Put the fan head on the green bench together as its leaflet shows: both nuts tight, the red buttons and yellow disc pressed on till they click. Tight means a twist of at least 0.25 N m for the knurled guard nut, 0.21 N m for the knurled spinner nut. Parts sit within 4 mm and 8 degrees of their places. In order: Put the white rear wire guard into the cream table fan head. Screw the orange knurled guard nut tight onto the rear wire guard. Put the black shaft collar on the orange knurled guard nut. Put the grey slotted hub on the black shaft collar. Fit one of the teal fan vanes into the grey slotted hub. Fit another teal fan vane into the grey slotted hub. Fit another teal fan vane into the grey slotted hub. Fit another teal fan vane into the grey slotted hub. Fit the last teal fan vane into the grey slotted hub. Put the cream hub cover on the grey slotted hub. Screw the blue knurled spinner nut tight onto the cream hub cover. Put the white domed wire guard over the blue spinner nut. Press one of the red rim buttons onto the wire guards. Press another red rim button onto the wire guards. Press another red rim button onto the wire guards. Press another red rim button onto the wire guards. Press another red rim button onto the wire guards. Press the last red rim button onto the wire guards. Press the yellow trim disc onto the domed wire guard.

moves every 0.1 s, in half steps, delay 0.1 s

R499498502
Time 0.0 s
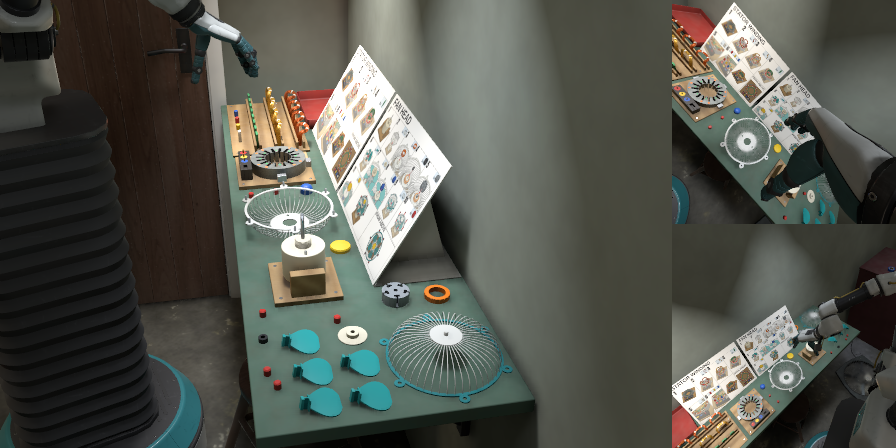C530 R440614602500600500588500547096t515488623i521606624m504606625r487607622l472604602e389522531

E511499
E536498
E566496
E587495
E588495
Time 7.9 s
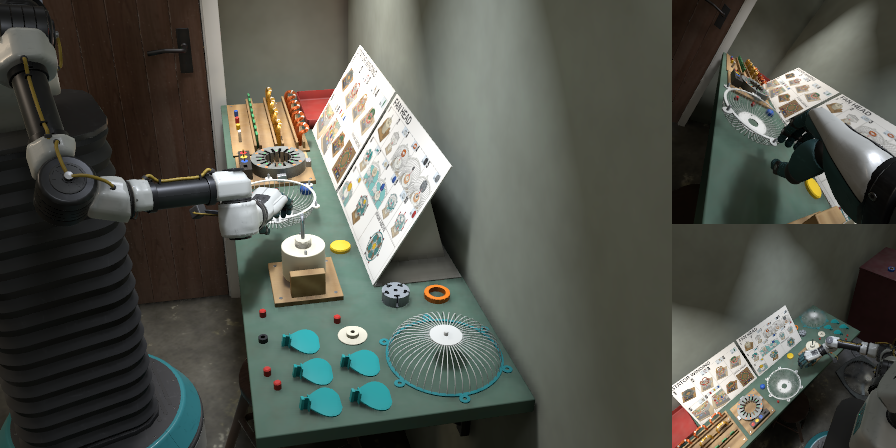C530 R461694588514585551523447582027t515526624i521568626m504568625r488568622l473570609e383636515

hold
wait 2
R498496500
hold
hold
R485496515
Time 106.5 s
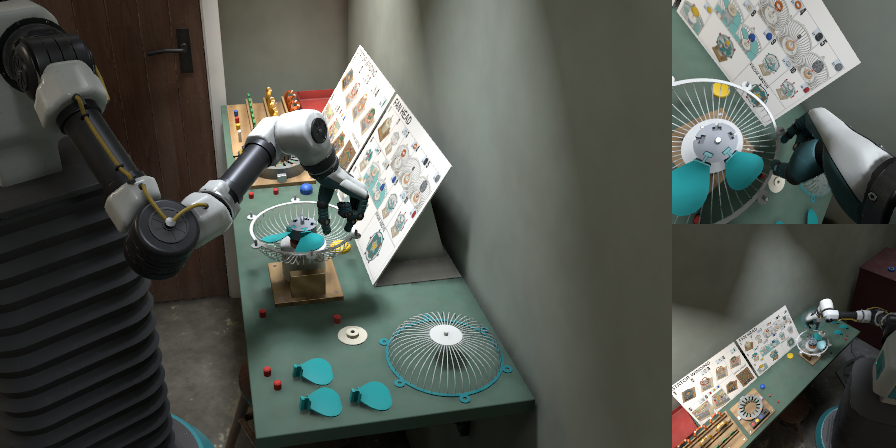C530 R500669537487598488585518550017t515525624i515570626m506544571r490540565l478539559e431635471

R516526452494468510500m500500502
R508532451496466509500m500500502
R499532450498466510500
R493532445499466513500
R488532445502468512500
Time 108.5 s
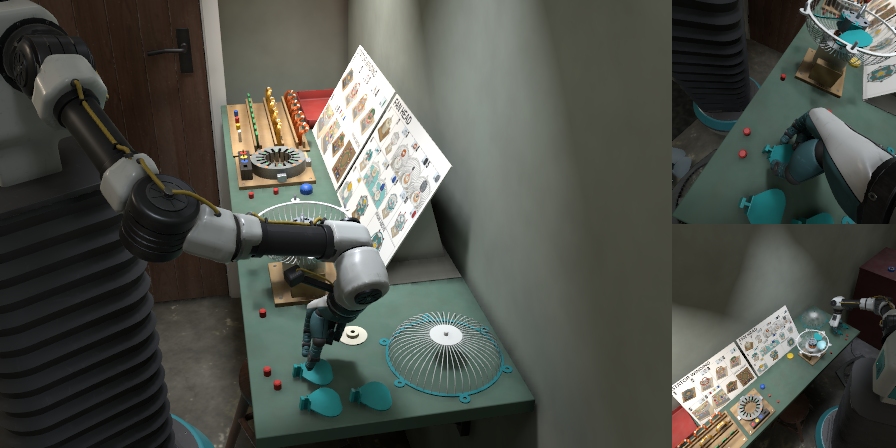C530 R486702484472592474480521596017t515525624i515570626m506543574r490540566l478539559e434620462

hold
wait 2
R494494500
R492492499
hold
R494494500
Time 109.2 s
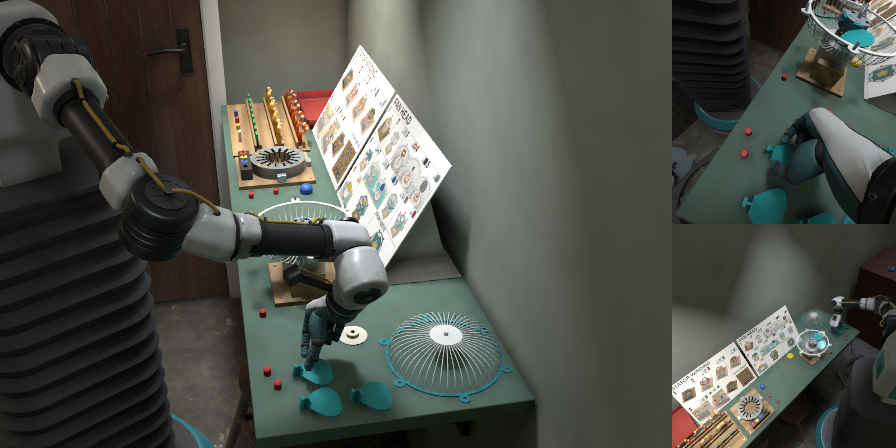C530 R485702484472592474480521596017t515525624i515570626m506543574r490540566l478539559e434619461

hold
hold
R488506497501498498500
R483518495
R483520495501498498500
R486516496
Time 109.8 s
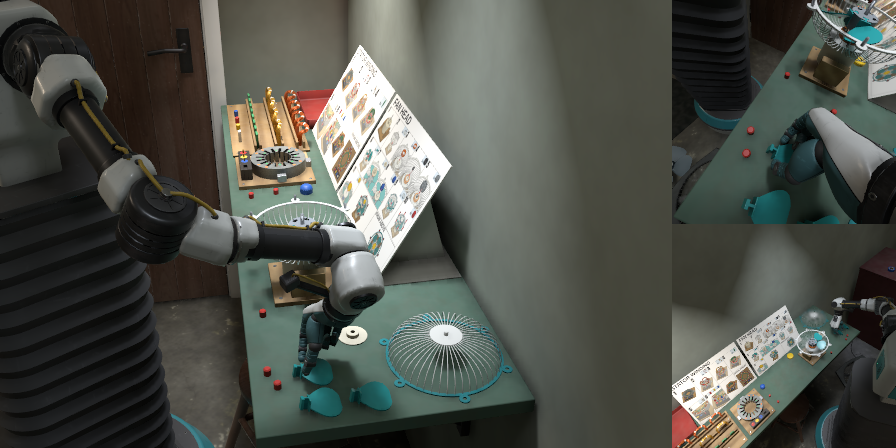C530 R484705483472592474480521596017t515525624i515570626m506543574r490540566l478539559e433620461

R490506498
R492498499
hold
hold
R494496498501500498500t500505500i500493499
hold
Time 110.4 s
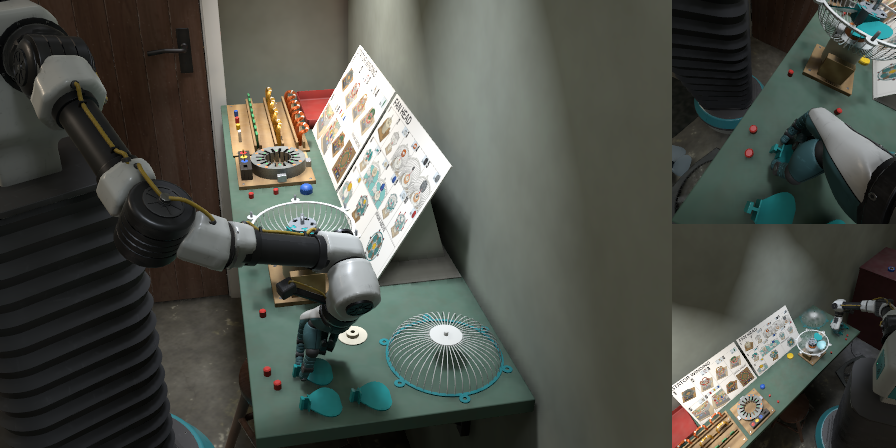C530 R483707483473593474479521596017t515525624i515570626m506543574r490540566l478539559e433622461

hold
R494496500t500504500i501496500
Rt500499500i500501500
Rt500504499i500496499m500500499r500500499
Rt501508498i501492498m500500497r500500497l501501498
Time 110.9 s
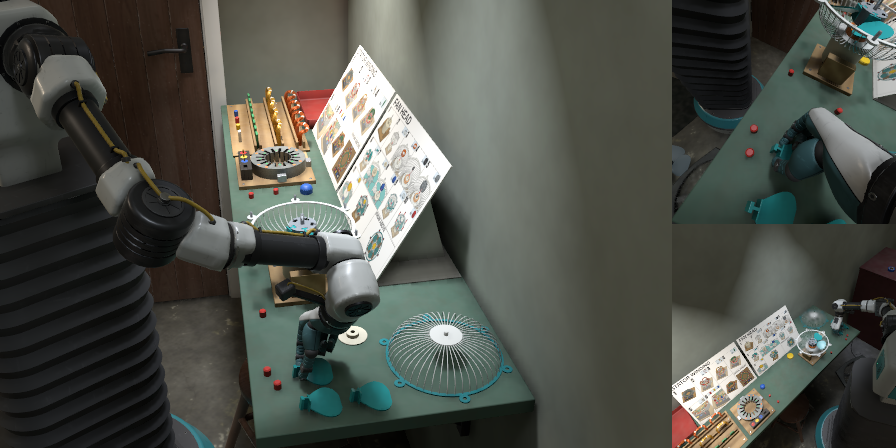C530 R483707483473593474479521596010t515529625i516564625m506543574r490540566l478539559e432622461

Rt501511497i502489497l501501497
R496490500m500500497r500500497
R498484504t500511497i501490497m500500497r500500497l501500498
R502474505t501511497m500500497r500500497l501500498
R501468507m500500497r500500497l500500498
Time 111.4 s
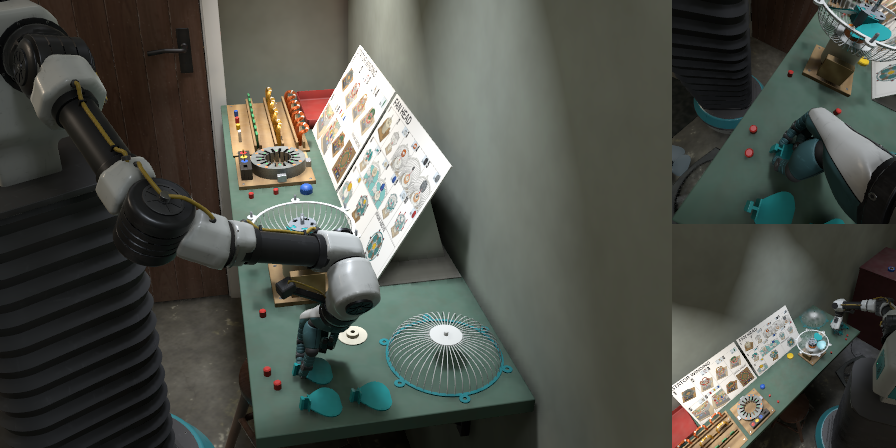C530 R483706483473593474479521596008t515530624i516562625m507543570r490540562l479540556e433621461

R498474504m500500497r500500497l500500498
hold
Rm500500497r500501497l500501498
hold
R497492503501502498500m500500497l500501498
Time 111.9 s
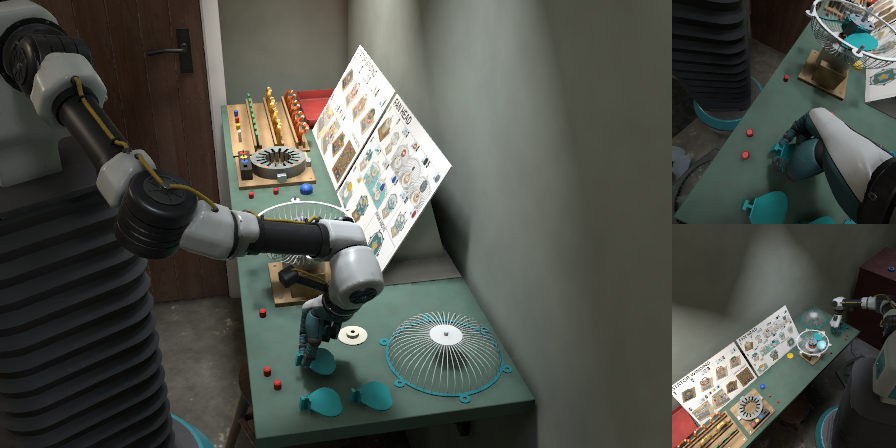C530 R484702484473593474479521596008t515530624i515562625m507544566r490540558l479540553e434617460

R505474519502504496500
R514452539500506494500m500501498r499501499l500501499
R523436559499508491500
R525430569499508491500
R523426575500508494500m500501500r500502499
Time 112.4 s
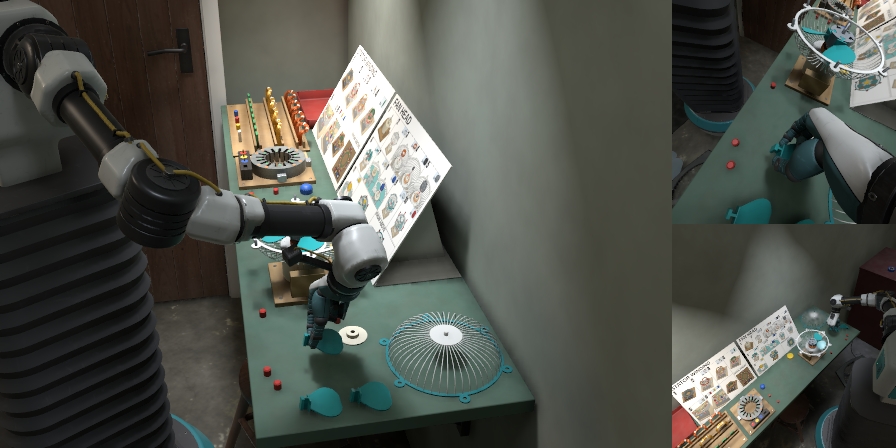C530 R488695492476594475484521596008t515530624i515562625m507544563r490542556l478541551e436611459

R518428575500508494500
R514430580501510492500
R510434580501510492500
R502438583501510492500
R496444587502510490500
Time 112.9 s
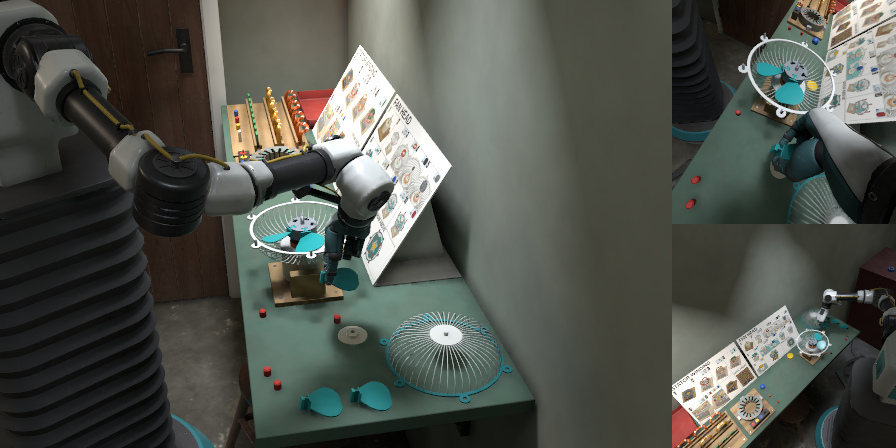C530 R495677514480595477493522597008t515530624i515562625m507545563r490543556l478542551e440610461

R489456593505510489500
R481468596506512490500
R474482598508512490500
R471496596510510491500
R472510577510508491500
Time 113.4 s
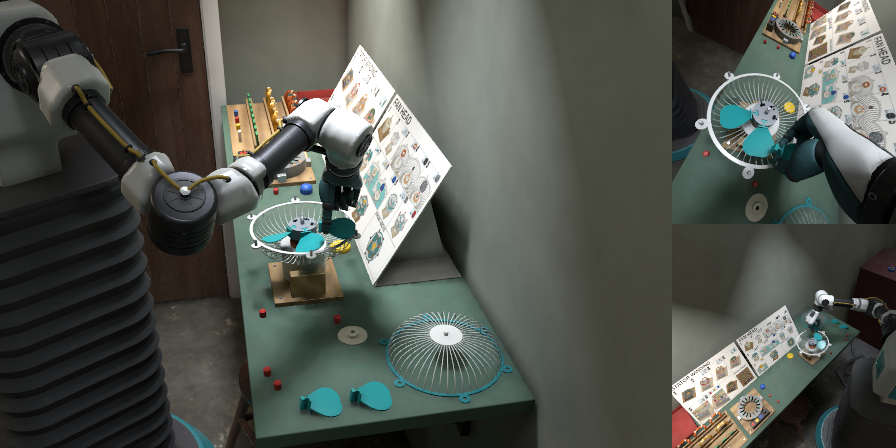C530 R493667540486598483505518598008t515530624i515562625m507545563r490543556l478542551e440625471

R476518557508508490500
R484514528
hold
hold
hold
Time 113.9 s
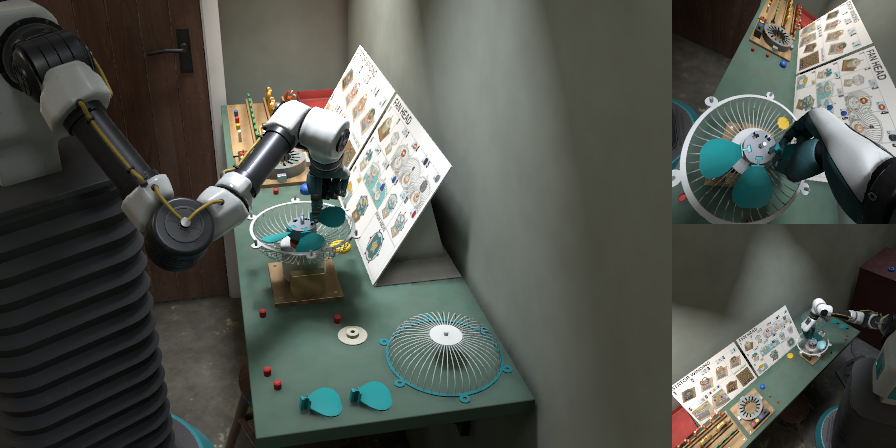C530 R489670554491599489511512599008t515530624i515562625m507545563r490543556l478542551e436639481

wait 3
R496498498
hold
hold
R496498498
hold
R496500498503498499500
R494502498504494500500
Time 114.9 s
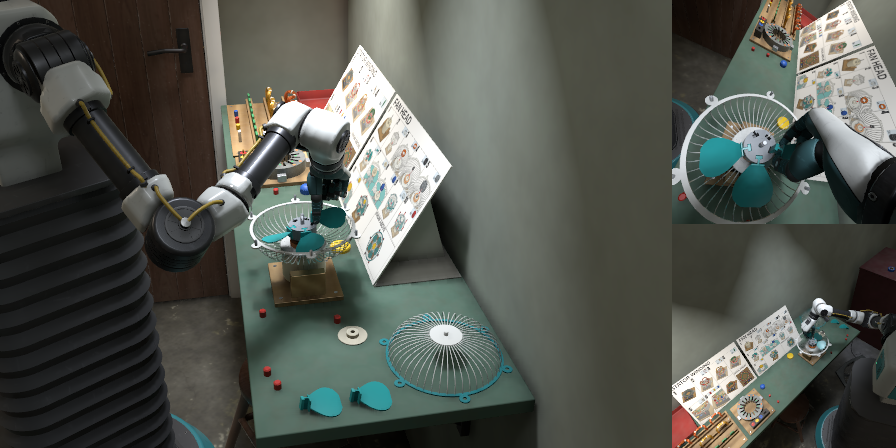C530 R489670553491599489511512599008t515530624i515562625m507545563r490543556l478542551e436638480

R494502498502492501500
R496502498
R497504501
R498504504
R499502502
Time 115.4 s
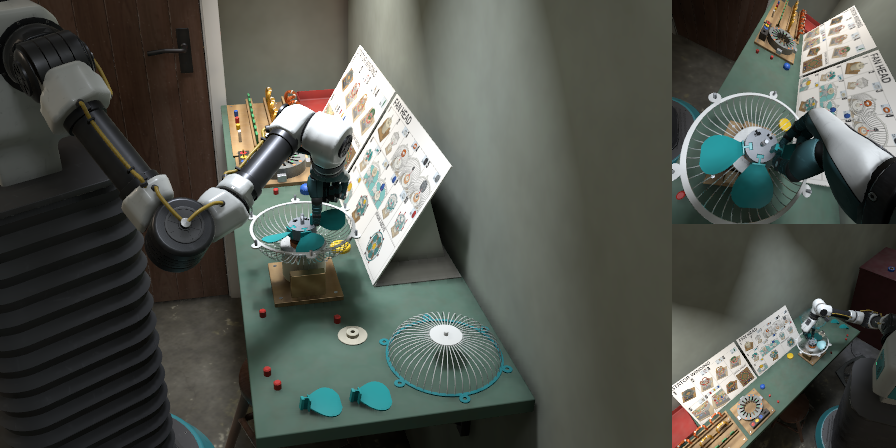C530 R489672554491599490507510599008t515530624i515562625m507545563r490543556l478542551e436639481

R498502499501500498500
R496502498
hold
hold
hold
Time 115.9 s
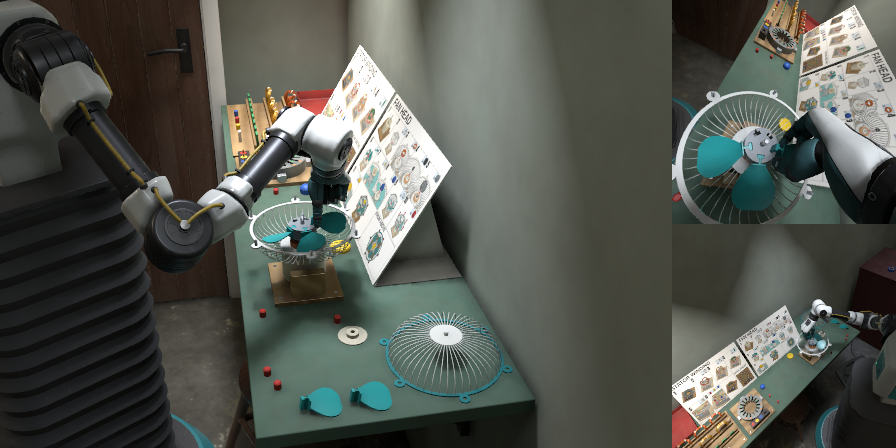C530 R489673554492599491507510599008t515530624i515562625m507545563r490543556l478542551e435640481

R493500495509500493500
R493502491516502487500
R493504486511514489500
R494504489504528495500
R496506490501534498500
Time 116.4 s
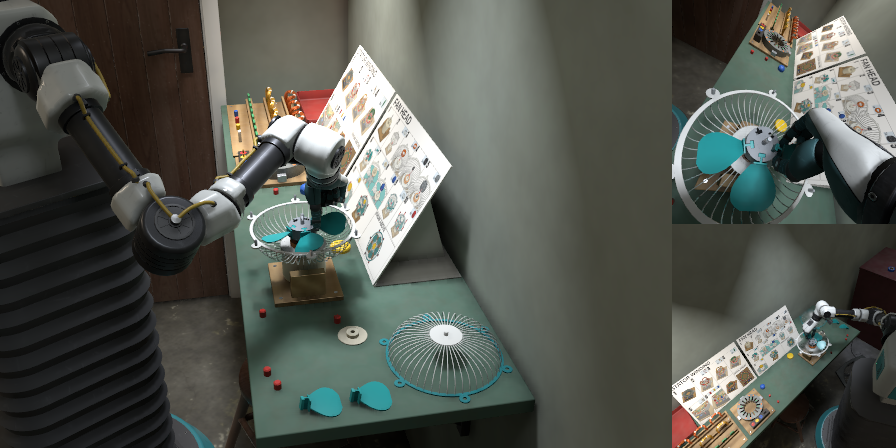C530 R489674553497600498511502599009t515530624i515562625m507545563r490543556l478542551e433634472

R494504489500536500500
R492502488500536500500
R493500491501536498500
R493500491501536498500
R491500490500536500500
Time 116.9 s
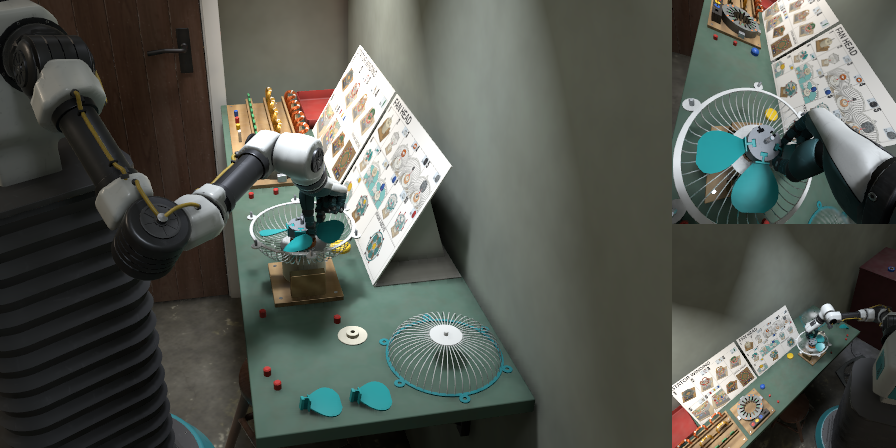C530 R488676551497600500543501590009t515530624i515562625m507545563r490543556l478542551e429631465

R491502490500536500500
R491502490500536500500
R489500489500538500500
R489500491498536499500
R489500491498536499500
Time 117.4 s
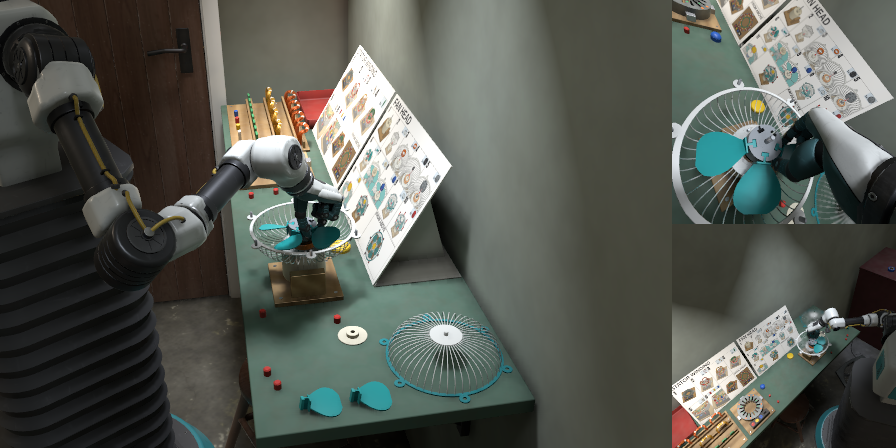C530 R487677548497600501571501571008t515530624i515562625m507545563r490543556l478542551e422636465

R490498494500536500500
R490498494500536500500
R488498493498536499500
R487498495498534499500
R488498497500534500500
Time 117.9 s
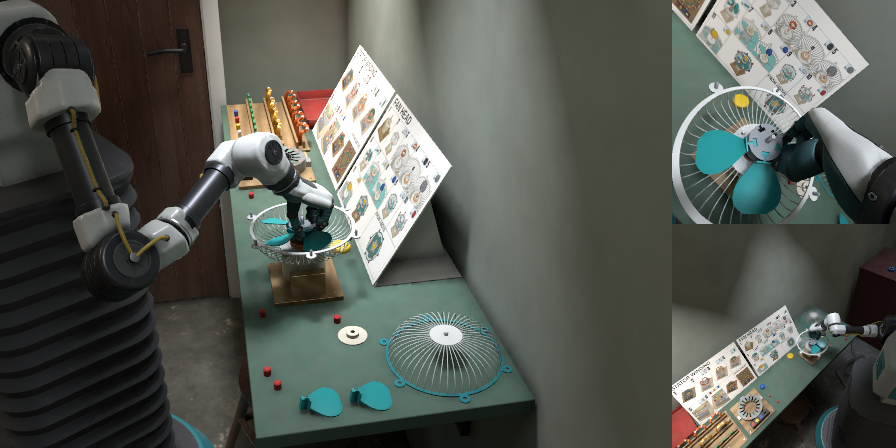C530 R485677547498600502590501543009t515530624i515562625m507545563r490543556l478542551e413650475

R490498498500530500500
R493498497498522499500
hold
hold
R498498499500500500500
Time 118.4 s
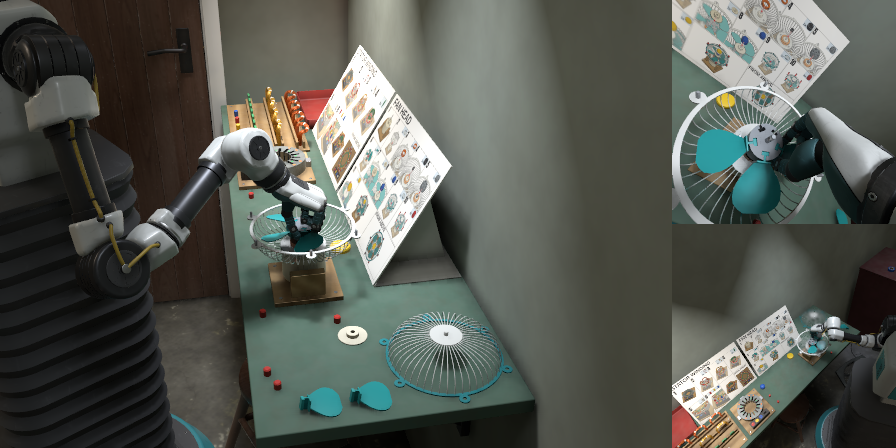C530 R483677546498600502598501521009t515530624i515562625m507545563r490543556l478542551e406658486

hold
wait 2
Rt500507498i501493498
R496496498t500502500i500498500
R496492498t500498500i500502500
R498488499t500496500i500504500
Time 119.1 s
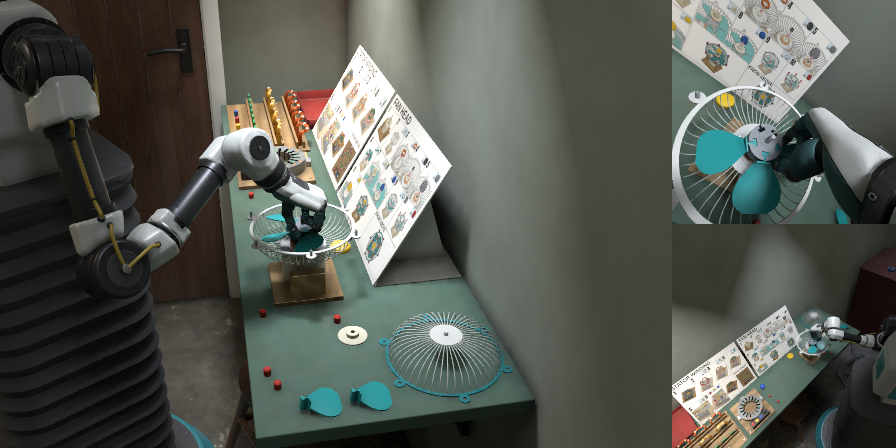C530 R483677546498600502598502521009t515530624i515563625m507545563r490543556l478542551e406658486

R500472500497496501500t500496500i500504500
R507456499497490501500
R533456494494480504500i500502500m500499505r500499502l500500502
R557466487488472508500t500499500m500498507r500498506l500499503
R575480475485468509500i500501500m500498507r500498504
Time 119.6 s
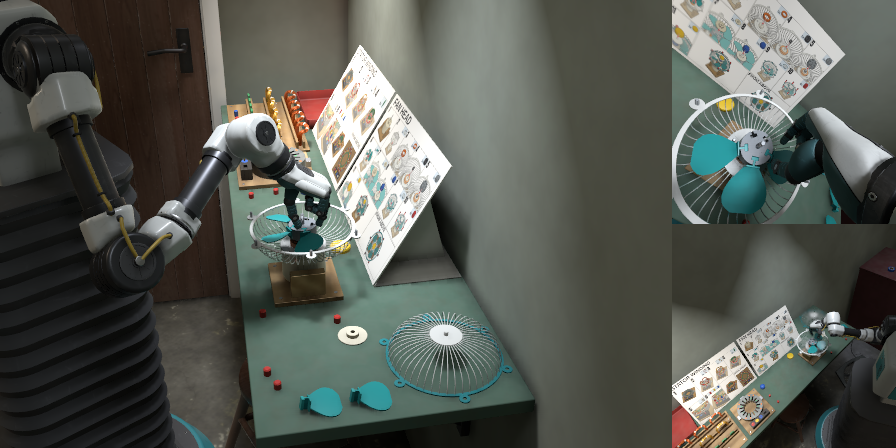C530 R486670546496600499596504529016t515525624i515567625m507545564r490543556l478542551e416652481

R578492463487466510500i500501500m500498504r500498507l501498505
R568504453489466511500m500499503l501499503
R553516446490466509500m499500502r500499505l500500503
R537524442494466510500m499500502l500500502
R521528439495466511500m500501502
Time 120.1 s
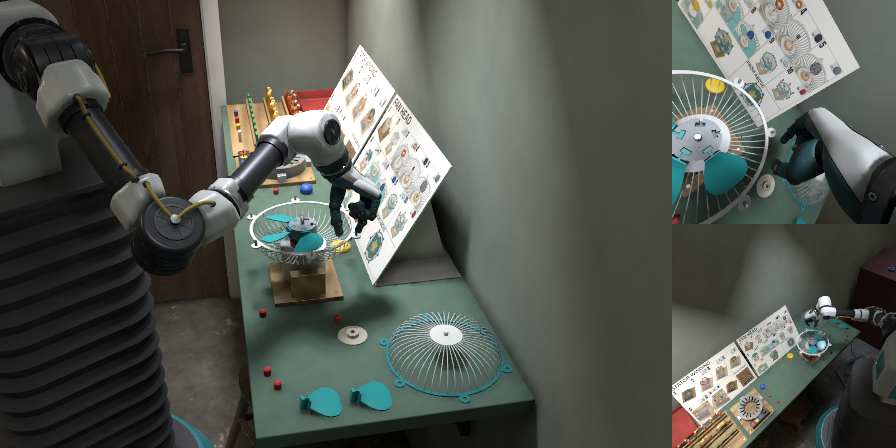C530 R506669535489598484581518556016t515525624i515569625m507542572r490540565l478540557e434633472

R510530435498466510500m500501502
R501534431498466510500l501500501
R493534430499464513500
R486532429501466513500l500499501
R480532429502466512500
